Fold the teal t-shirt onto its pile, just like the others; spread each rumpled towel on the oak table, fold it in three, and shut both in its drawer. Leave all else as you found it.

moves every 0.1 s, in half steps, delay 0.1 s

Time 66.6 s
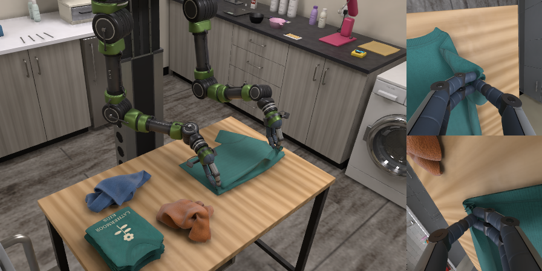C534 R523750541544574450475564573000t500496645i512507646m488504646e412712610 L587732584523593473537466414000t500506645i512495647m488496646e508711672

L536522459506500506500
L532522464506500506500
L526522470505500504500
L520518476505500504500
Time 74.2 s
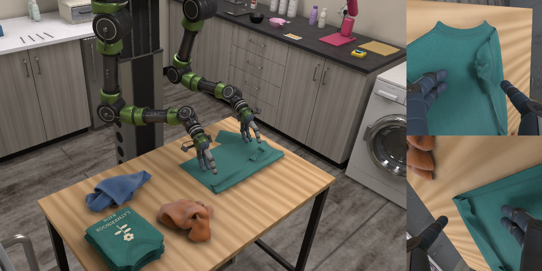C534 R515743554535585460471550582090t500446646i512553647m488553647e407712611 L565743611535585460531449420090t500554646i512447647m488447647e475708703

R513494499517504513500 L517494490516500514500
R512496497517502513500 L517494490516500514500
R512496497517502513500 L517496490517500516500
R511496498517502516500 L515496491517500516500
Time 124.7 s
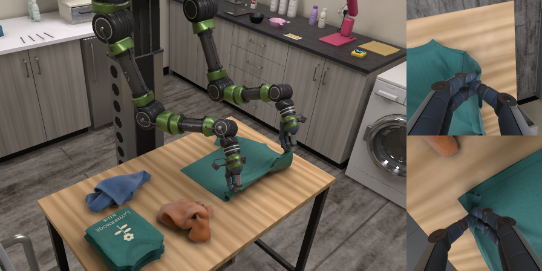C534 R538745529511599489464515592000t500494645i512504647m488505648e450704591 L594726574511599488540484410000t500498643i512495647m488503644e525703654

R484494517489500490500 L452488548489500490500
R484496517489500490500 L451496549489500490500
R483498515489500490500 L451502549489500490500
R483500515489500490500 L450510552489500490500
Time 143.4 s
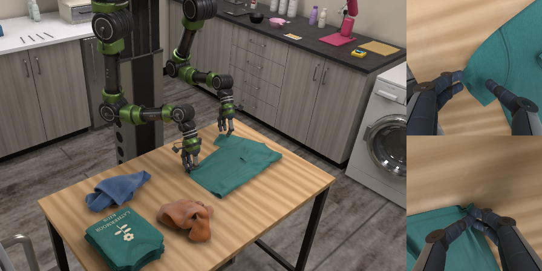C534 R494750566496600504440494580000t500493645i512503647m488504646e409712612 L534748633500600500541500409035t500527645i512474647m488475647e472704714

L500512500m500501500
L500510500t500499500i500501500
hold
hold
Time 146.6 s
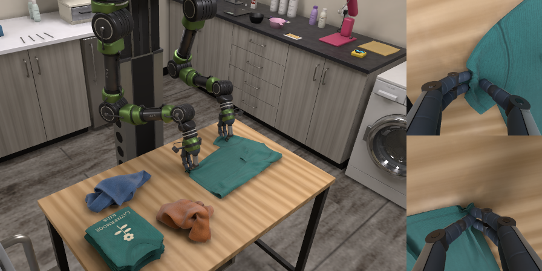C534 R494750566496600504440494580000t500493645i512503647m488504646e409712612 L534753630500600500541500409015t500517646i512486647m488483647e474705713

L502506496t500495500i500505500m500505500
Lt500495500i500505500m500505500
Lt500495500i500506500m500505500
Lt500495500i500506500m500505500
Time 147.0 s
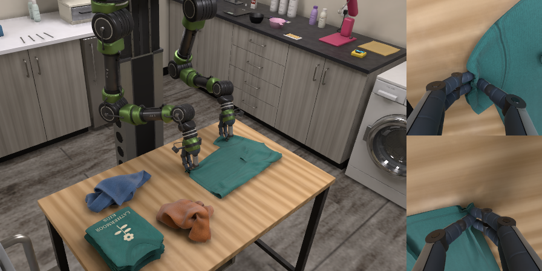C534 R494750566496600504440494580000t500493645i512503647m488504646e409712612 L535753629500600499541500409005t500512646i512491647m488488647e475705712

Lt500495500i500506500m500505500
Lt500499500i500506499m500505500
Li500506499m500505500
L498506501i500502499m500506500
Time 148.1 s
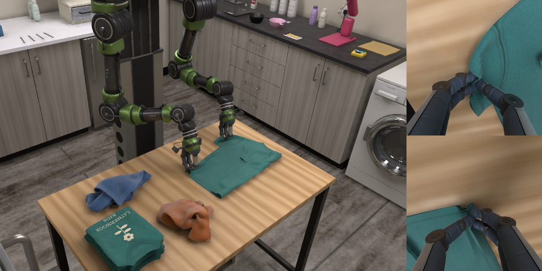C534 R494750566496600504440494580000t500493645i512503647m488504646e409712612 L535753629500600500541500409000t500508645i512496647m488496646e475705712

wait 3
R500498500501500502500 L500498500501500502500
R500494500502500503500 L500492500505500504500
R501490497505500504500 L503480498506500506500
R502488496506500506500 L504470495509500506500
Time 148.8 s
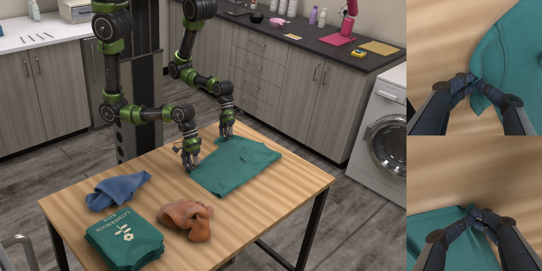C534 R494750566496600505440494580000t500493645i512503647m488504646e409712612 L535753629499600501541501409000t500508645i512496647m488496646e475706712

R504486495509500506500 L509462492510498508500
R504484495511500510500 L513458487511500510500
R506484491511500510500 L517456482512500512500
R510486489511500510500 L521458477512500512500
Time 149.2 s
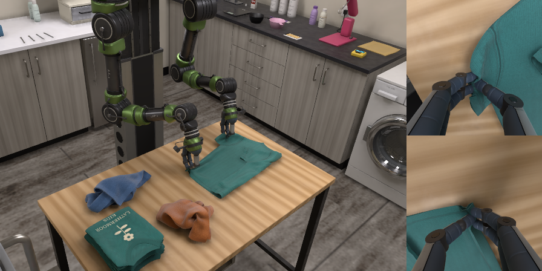C534 R494748565492599509441488580000t500493645i512503647m488504646e413712610 L536748628495600505541507409000t500508645i512496647m488496646e479708707

R512488488511500510500 L525460475512500512500
R512488488511500510500 L529462470514500510500
R512488485511500510500 L532464468512500509500
R512490485511500510500 L535468465512500509500
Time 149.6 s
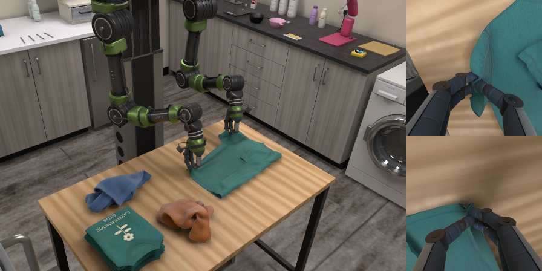C534 R496746564487598515442480579000t500493645i512503647m488504646e420712607 L540742624489599512540515410000t500508645i512496647m488496646e487711696

R516490483511500510500 L536472464511500510500
R516492483511500510500 L537476461512500512500
R517494482511500510500 L539480460512500512500
R517496482511500510500 L540486459511500510500
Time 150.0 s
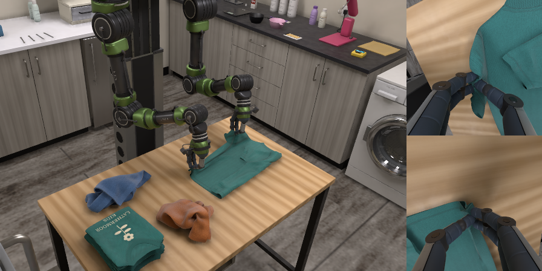C534 R498745561481596521443472577000t500493645i512503647m488504646e427712603 L545738618484597518539523411000t500508645i512496647m488496646e496712685

R517498482510500508500 L540490459511500510500
R516500483510500508500 L540496459511500510500
R516502483510500508500 L540500459511500510500
R516504483511500510500 L539504460511500510500
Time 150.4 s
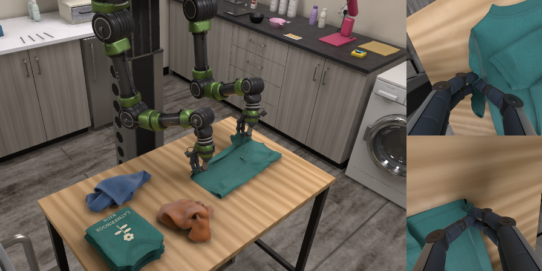C534 R501745558477594526444465575000t500493644i512503647m488504646e433710599 L552736612478594524538531413000t500508645i512496647m488496646e506711674

R516506483511500510500 L537510461511500510500
R514506484511500510500 L535514465511500510500
R512508485511500510500 L531520467512500509500
R510510486510500508500 L529524470512500509500
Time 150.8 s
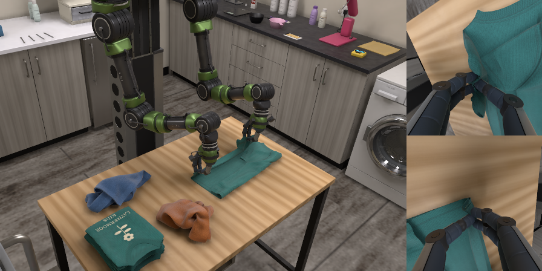C534 R504745556472590532447458573000t500493644i512503647m488504646e439708595 L558737605472591530536539415000t500508645i512496647m488496646e514709665

R510510486510500508500 L525528473511500510500
R508512490510500508500 L521530477511500510500
R506512491510500508500 L519532481511500510500
R504514495510500508500 L515532486510500508500
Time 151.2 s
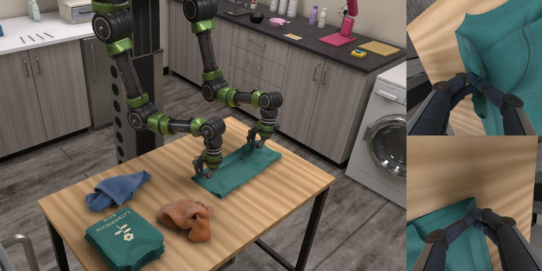C534 R506747554467587537449451570000t500493644i512503646m488504646e443707591 L562742601467587536533547418000t500508645i512496647m488496646e520706658

R504512495509500506500 L508532490509500506500
R502510499507500507500 L506528494506500506500
R500508500506500506500 L501522497506500506500
R500506500 L501516497
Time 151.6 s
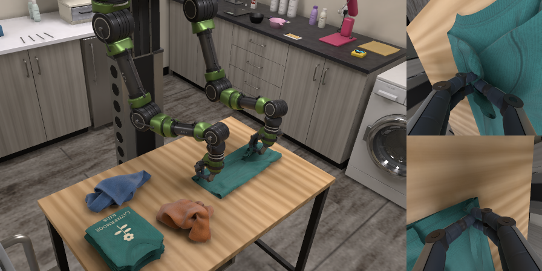C534 R506749553463584541451445568000t500493644i512503646m488504646e446705589 L564747599463584541531553421000t500508645i512496647m488496646e523704654

L500510500
R498502501501500502500
R498500501
hold
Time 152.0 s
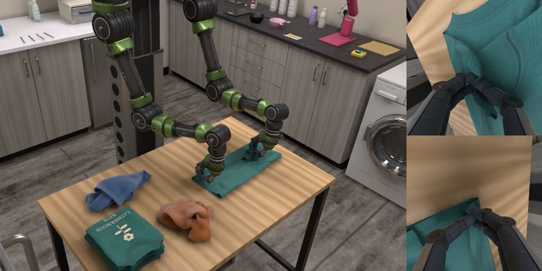C534 R507750553462582543452443567000t500493644i512503646m488504646e448704588 L565749599462582542530554422000t500508645i512496647m488496646e524703653

hold
hold
Rt500529481m500477486 L498498501501500502500t500470481i500526484m500523486
Rt500520488i500486491m500486491 Lt500480488i500516490m500514492
Rt500500497i500505498m500505498 Lt500500497i500497497m500496498
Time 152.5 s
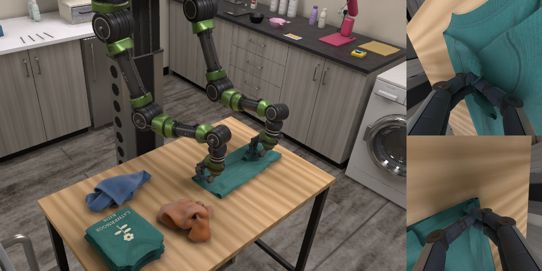C534 R507750553462582543452443567000t500493644i512503646m488504646e448704588 L565749599462582543530555422000t500508645i512496647m488496646e524703653

Rt500485501i500517500m500517500 L497498499t500514500i500483499m500483500
Rt500481502i500520501m500520501 Lt500518502i500480500m500481501
Rt500481502i500519501m500518501 Lt500518503i500480501m500482502
Rt500492501i500510501m500509501 Lt500508501i500491501m500492501
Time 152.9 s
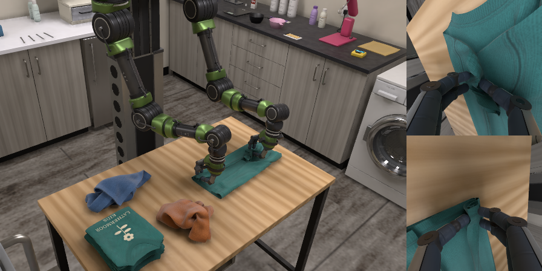C534 R507750553462582543452443567021t500480645i512518646m488519646e448704588 L565749598461582543530555422022t500521645i512481646m488481646e524703653

Ri500503500m500502500 Lt500501500i500498500
R500498500t500501500
Rt500501500 L500498500m500501500
R499496498 L502496499
R499494498 L503494498
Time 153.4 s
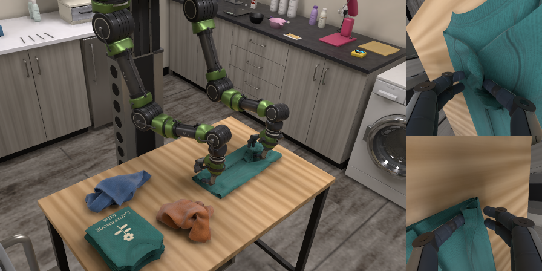C534 R507750553462582543452443567031t500475645i512524647m488524646e448704588 L565749598461582543530555422031t500524646i512476647m488476647e524703653

R501492497 L502492496
R501492497 L502490496
R502490496 L501488494
R502490496499500498500 L503488493499500498500
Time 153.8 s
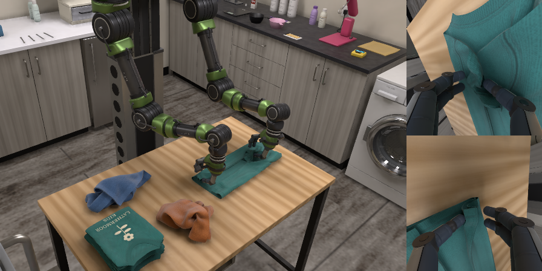C534 R507749552462582543452443567031t500476645i512524647m488523646e448704588 L565748598461582543530555422030t500524646i512476647m488477647e525702652

R501488494498502497500 L504486495498500497500
R501484494491504494500 L507482493493502493500
R501478490485506491500 L509478492488504491500
R503470486481506488500 L513474490484504489500
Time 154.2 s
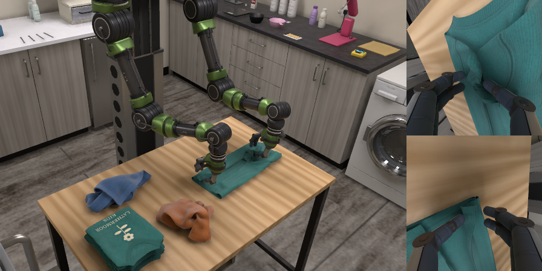C534 R508747551464584541452445569031t500476645i512524647m488523646e448704587 L566746596463583541530553421030t500524646i512476647m488477647e525702652

R504464483480506487500 L515470491483504487500
R502460485479508485500 L518466491483504487500
R499456484477508486500 L519462493483504487500
R494454487477510486500 L518460498480506487500
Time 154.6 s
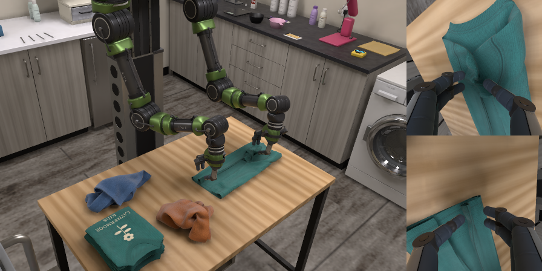C534 R509742548472590533451457576031t500476645i512524647m488523646e446705589 L569741595470589534532543416030t500524646i512476647m488477647e524703653

R489452490477514486500 L517458504480510487500
R479452492474518485500 L515456509477514486500
R470448493474522485500 L516452514476518484500
R457448491474522485500 L517448516474518485500
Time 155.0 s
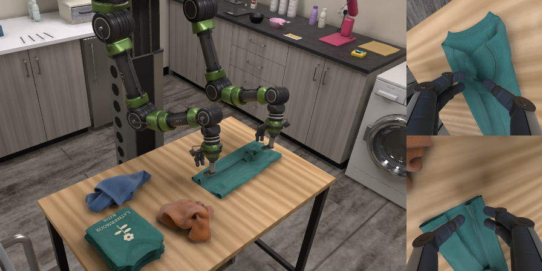C534 R507735546481596522455472584031t500476645i512524647m488523646e442707592 L572735595478594525530531410030t500524646i512476647m488477647e523704656

R450446491475522487500 L518446517476520484500
R450452491478520488500 L518450515478516488500
R456462494483516492500 L516460514484514489500
R470476497490512495500 L510474508
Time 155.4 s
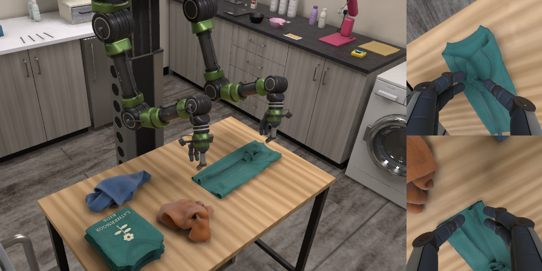C534 R500727544491599511463486592031t500476645i512524647m488523646e436709596 L576727597488598514522516404030t500524646i512476647m488477647e522706660

hold
R493494500 L501494502497502499500
hold
hold
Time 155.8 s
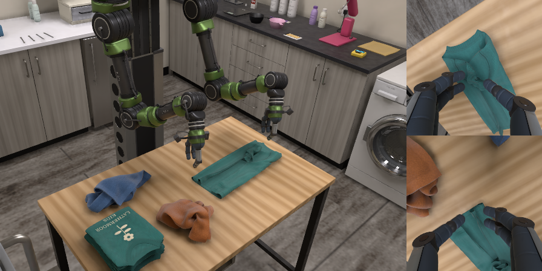C534 R498725544493599508467490594031t500476645i512524647m488523646e433710598 L577725597491599511520513403030t500524646i512476647m488477647e522706661

hold
B499500500
B492504499
B478510498
L497496507 B464517497
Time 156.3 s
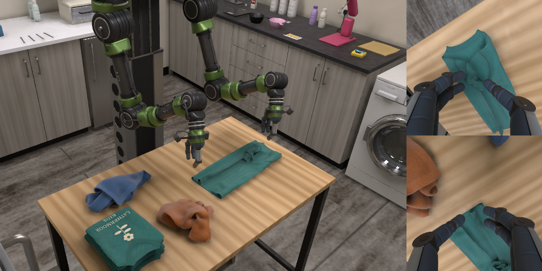C534 R497725544493599508467490594031t500476645i512524647m488523646e433710599 L577725598490599511520513403030t500524646i512476647m488477647e522706662

B455521496
B452522495
B456520496
B467515497
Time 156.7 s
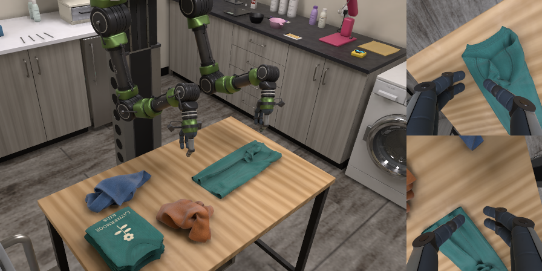C534 R489724563493599508468490594031t500476645i512524647m488523646e426710618 L569724616491599511518512402030t500524646i512476647m488477647e515706680

B482508498
B495505499
B501510500
B500521500
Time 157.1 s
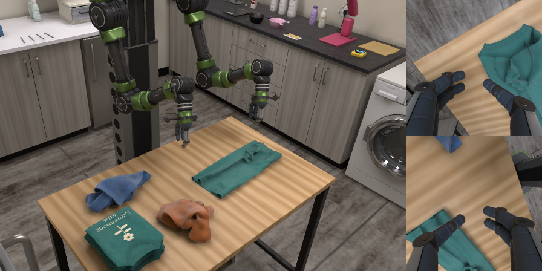C534 R486724573493599508469490594031t500476645i512524647m488523646e423710628 L566725626491599510518512402030t500524646i512476647m488477647e513706689

B497533500
B495543500
B493552501
B493558500
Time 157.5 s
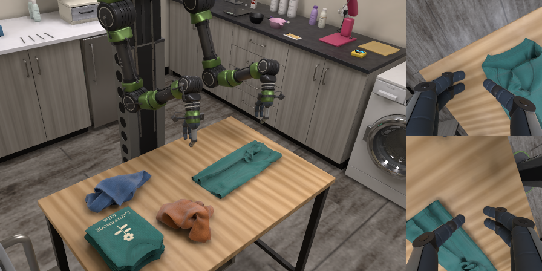C534 R495725581493599509469490594031t500476645i512524647m488523646e432710637 L575725633491599511518513402030t500524646i512476647m488477647e522706698

B493562500
B494563500
B494562500
B494559500
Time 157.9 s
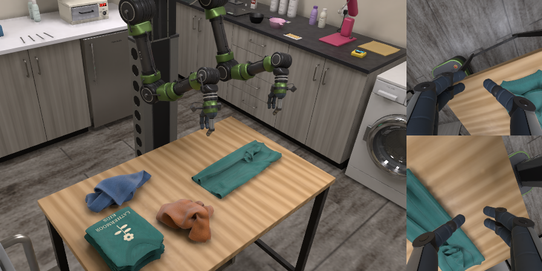C534 R513725601493599508469490594031t500476645i512524647m488523646e450710656 L593725654491599511518512402030t500524646i512476647m488477647e539706718

B494555500
B495548500
B496540500
B497530500
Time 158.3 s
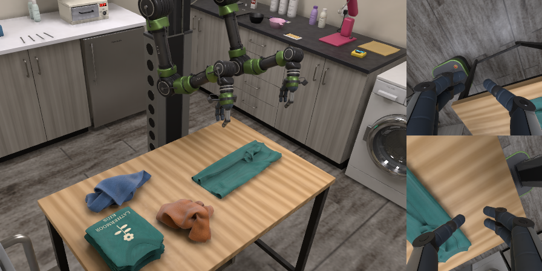C534 R530725620493599508469490594031t500476645i512524647m488523646e466710674 L610725672490599511518512402030t500524646i512476647m488477647e556706736

B498519500
B499508500
B500503496
B500505490
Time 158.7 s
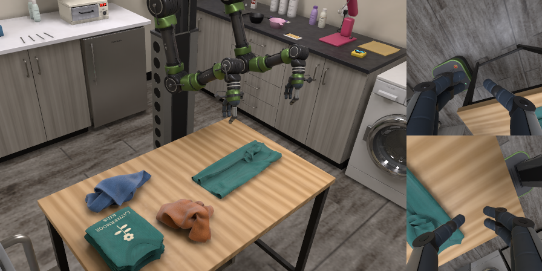C534 R536725626493599508469490594031t500476645i512524647m488523646e472710681 L616725679490599511518512402030t500524646i512476647m488477647e562706743

B500510483
B500515476
B501520469
B501524463
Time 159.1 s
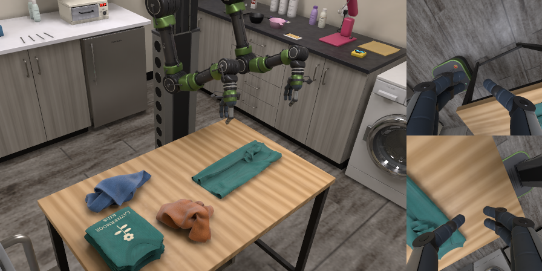C534 R532725626493599509473490596031t500476645i512524647m488523646e472710684 L614725674491599511513513402030t500524646i512476647m488477647e564706741

B501528456
B501531450
B502534444
B502537440
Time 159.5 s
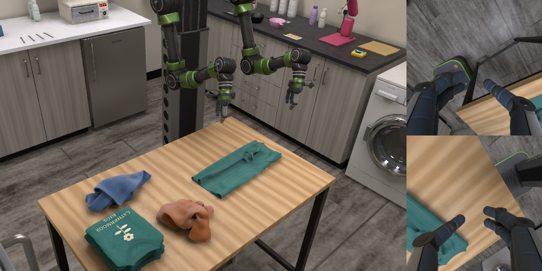C534 R526725628494599509486490598031t500476645i512524647m488523646e473710693 L614725665493599512500512401030t500524646i512476647m488477647e573706738

B502540435
B502543430
B503545426
B504547423
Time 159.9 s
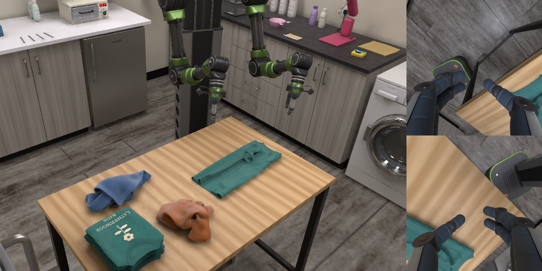C534 R516725632496599510505490599031t500476645i512524647m488523646e477710706 L610725651495599514481512403030t500524646i512476647m488477647e583706731

B504549421
B504551418
B504551416
B504552415
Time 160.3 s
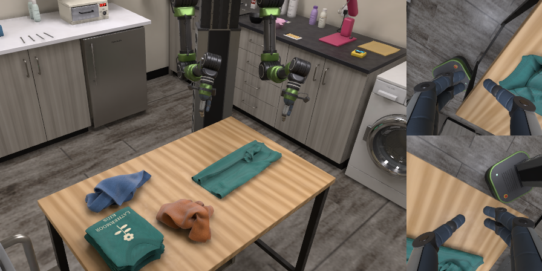C534 R506725639499599511528490595031t500476645i512524647m488523646e486710720 L602725636499599514459513410030t500524646i512476647m488477647e595706719

B503552416
B504552416
B504551416
B504550418
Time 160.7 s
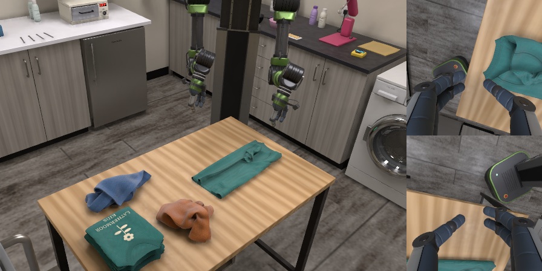C534 R497725649502599511552490585031t500476645i512524647m488523646e498710733 L589725622502599514437512423030t500524646i512476647m488477647e603706704

B503549420
B503548422
B503546425
B503543430
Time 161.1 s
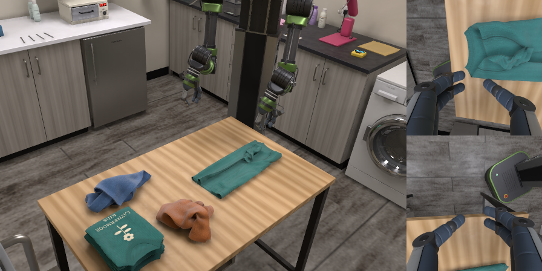C534 R491725661504599510571490570031t500476645i512524647m488523646e513710742 L574725612506599513420513441030t500524646i512476647m488477647e608706689

B503541434
B502538438
B502535443
B501531449
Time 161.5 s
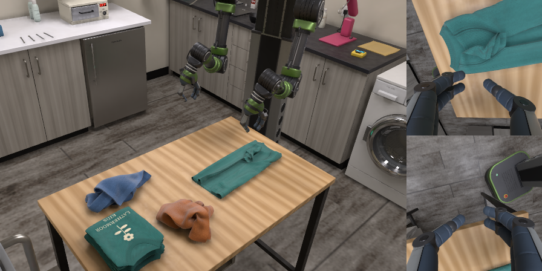C534 R489725671506599509583490554031t500476645i512524647m488523646e526710746 L560725607508599512410512458030t500524646i512476647m488477647e608706675

B501528455
B501524461
B501520468
B500515475
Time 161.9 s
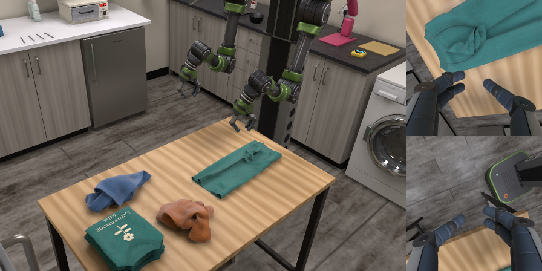C534 R488725679507599508590490542031t500476645i512524647m488523646e536710748 L550725605510599511405512471030t500524646i512476647m488477647e607706666

B500511481
B500507488
B500504495
B501506500
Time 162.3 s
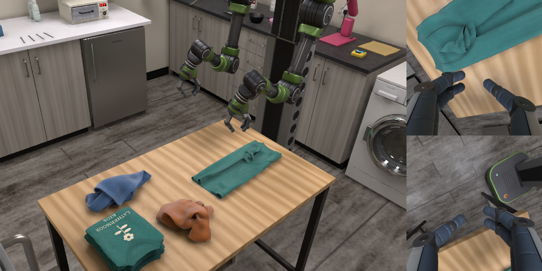C534 R488725682508599508593490536031t500476645i512524647m488523646e540710748 L545725605510599510404512477030t500524646i512476647m488477647e606706662

B502515500
B504527500
B505538500
B506547500
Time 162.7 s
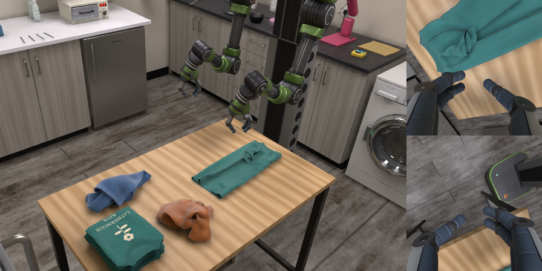C534 R491725678508599507593490536031t500476645i512524647m488523646e543710743 L547725601511599509404513477030t500524646i512476647m488477647e610706657

B507554500
B508560500
B509563499
B509564499
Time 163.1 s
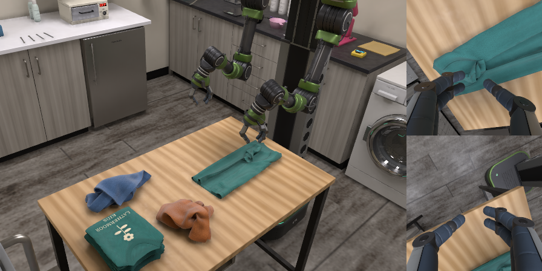C534 R506725659508599508593490536031t500476645i512524647m488523646e557710725 L562725582510599510404512477030t500524646i512476647m488477647e624706639

B508563500
B508561500
B508556499
B507550499
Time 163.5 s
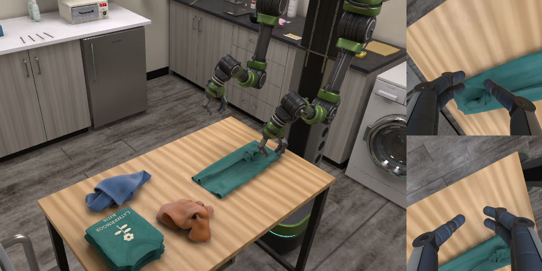C534 R522725637508599508593490536031t500476645i512524647m488523646e574710703 L579725559510599510403512477030t500524646i512476647m488477647e640706617

B505542500
B504532500
B503521500
B502510500
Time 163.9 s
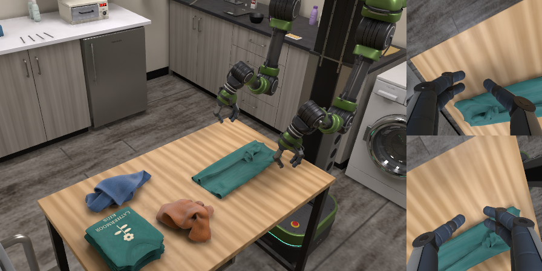C534 R534725622508599508593490536031t500476645i512524647m488523646e585710688 L590725544510599510403512477030t500524646i512476647m488477647e652706602

hold
hold
hold
hold
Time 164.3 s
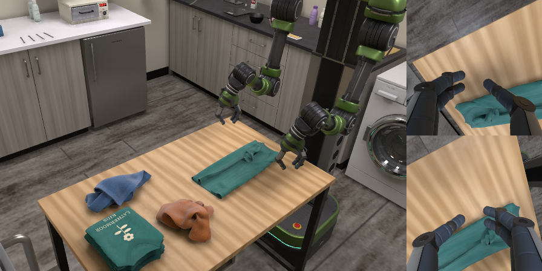C534 R535725620508599508593490536031t500476645i512524647m488523646e587710686 L591725543510599510403512477030t500524646i512476647m488477647e653706600

hold
hold
hold
L500498500497504499500
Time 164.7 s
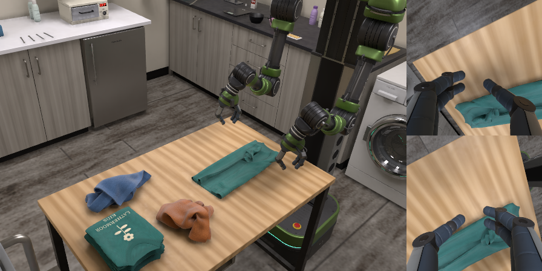C534 R535725620508599508593490536031t500476645i512524647m488523646e587710686 L591725542510599510403512477030t500524646i512476647m488477647e653706600

L498500497495508499500
L498502492490512499500
L497504486487514498500
L496504481485518497500
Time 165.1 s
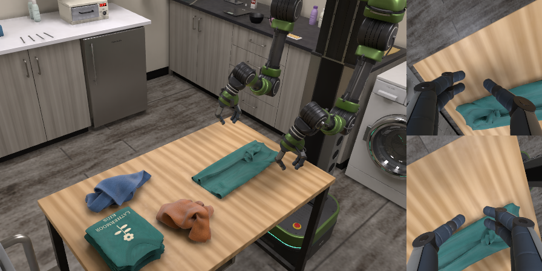C534 R535725620508599508593490536031t500476645i512524647m488523646e587710686 L591725542511599507403512480030t500524646i512476647m488477647e653706599

L494504478481522495500
L491502473476528495500
L489502469474532494500
L486502464471536494500
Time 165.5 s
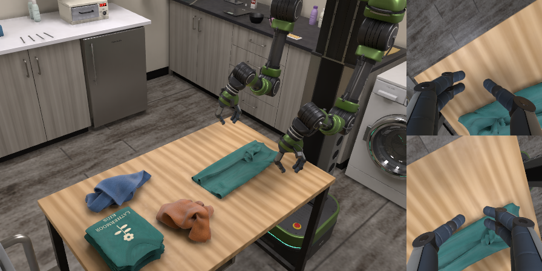C534 R535725620508599508593490536031t500476645i512524647m488523646e587710686 L590726538514599496401513490030t500524646i512476647m488477647e652706599

L483500462467540491500
L479498459465544490500
L475496457462548490500
L469492453459552489500
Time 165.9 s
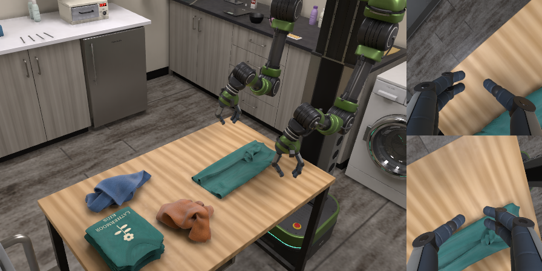C534 R535725620508599508593490536031t500476645i512524647m488523646e587710686 L587726531515596477402517508030t500524646i512476647m488477647e651705600

L464490454457556485500
L457486453454560485500
L451480454452562484500
L443476457450566480500
